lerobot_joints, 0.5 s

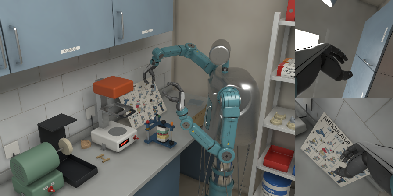R joints 128 49 -113 96 90 -81 71, 515 -289 1202, -19 14 -97, 87 -43 -24, 32, tips 15 24 125, 24 70 125, 7 70 125. L joints 0 8 -1 138 6 26 -5, 384 216 1344, 85 -7 52, 53 9 -84, 36, tips 15 -21 124, 24 -72 126, 6 -72 125. Torso joints 387. Base. Camera 361 1696 1896, 8 -92 -38, -100 -8 -2
{"right_j1.pos": 128.1, "right_j2.pos": 49.3, "right_j3.pos": -113.4, "right_j4.pos": 95.8, "right_j5.pos": 90.3, "right_j6.pos": -81.3, "right_j7.pos": 70.9, "right_grip.pos": 33, "right_thumb_x.pos": 15.2, "right_thumb_y.pos": 23.6, "right_thumb_z.pos": 124.8, "right_index_x.pos": 24.0, "right_index_y.pos": 70.2, "right_index_z.pos": 124.8, "right_middle_x.pos": 6.8, "right_middle_y.pos": 70.1, "right_middle_z.pos": 125.4, "left_j1.pos": -0.1, "left_j2.pos": 8.5, "left_j3.pos": -1.1, "left_j4.pos": 137.6, "left_j5.pos": 5.8, "left_j6.pos": 25.5, "left_j7.pos": -5.5, "left_grip.pos": 38, "left_thumb_x.pos": 14.8, "left_thumb_y.pos": -21.2, "left_thumb_z.pos": 124.2, "left_index_x.pos": 23.8, "left_index_y.pos": -72.3, "left_index_z.pos": 125.7, "left_middle_x.pos": 6.3, "left_middle_y.pos": -72.4, "left_middle_z.pos": 125.3, "t1.pos": 387.1, "forward.pos": 0.0, "left.pos": 0.0, "turn_left.pos": 0.0}

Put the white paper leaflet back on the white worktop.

{"done": true}
